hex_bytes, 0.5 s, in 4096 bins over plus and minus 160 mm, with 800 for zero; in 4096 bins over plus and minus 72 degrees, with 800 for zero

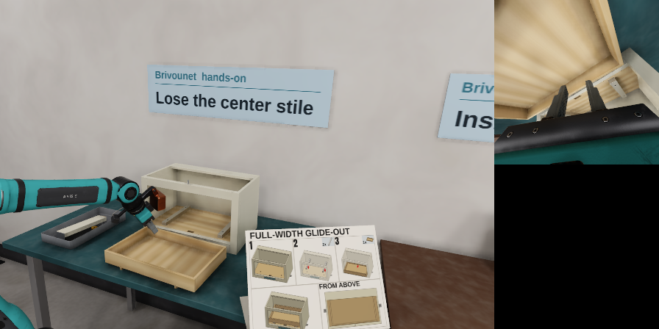R -355 577 1124, 29 86 43, -68 -13 72, 35. Base. Camera 687, 1 26 97, 100 -4 0

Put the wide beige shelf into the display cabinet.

8845DB6678CA8C3A06AF5800800800
